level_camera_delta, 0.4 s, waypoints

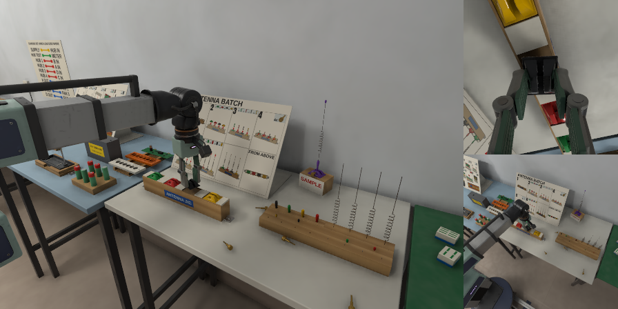R -127 386 690, -1 100 0, -77 -1 -64, 27. Base. Camera 476, -1 41 91, 100 2 0

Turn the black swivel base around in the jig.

R500497500496605503494 B500500500
